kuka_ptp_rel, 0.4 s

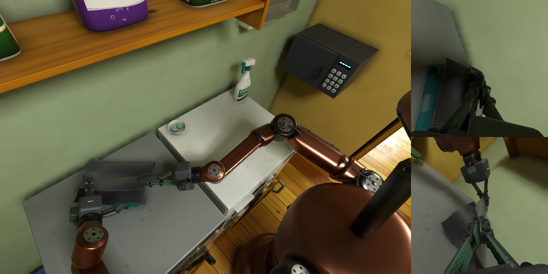R joints 117 17 -92 84 6 -34 39, 690 406 127, 57 80 -18, 43 -10 90, 3. L joints 102 106 -99 82 -19 19 -172, 807 568 131, 90 -19 -39, 26 -48 84, 3. Torso joints 156. Camera 330 475 842, 42 -43 -80, -65 -76 7

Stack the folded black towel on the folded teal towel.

R: PTP_REL {A1 0.12, A2 -0.29, A3 -0.26, A4 -0.06, A5 0.11, A6 -0.31, A7 -0.13}
R: GRIP(0.0)
L: PTP_REL {A1 -20.02, A2 -0.10, A3 21.31, A4 -0.61, A5 -2.55, A6 0.83, A7 1.73}
L: GRIP(0.2)
